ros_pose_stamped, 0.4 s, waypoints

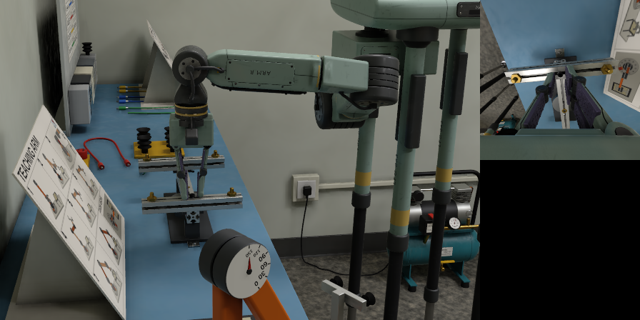R 626 321 964, 0 0 -100, 100 -9 0, 18. Base. Camera 740 1611 1452, -15 -94 -32, -99 16 1
pose: {position: {x: 0.6257, y: 0.3209, z: 0.9641}, orientation: {x: -0.740, y: -0.673, z: -0.001, w: 0.000}}
gripper: {position: 0.0178}
base: {forward: 0.0000, left: 0.0000, turn_left: 0.000}

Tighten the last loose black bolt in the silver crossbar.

pose: {position: {x: 0.6314, y: 0.3230, z: 0.9643}, orientation: {x: -0.341, y: -0.940, z: -0.001, w: 0.000}}
base: {forward: -0.0002, left: 0.0000, turn_left: 0.000}
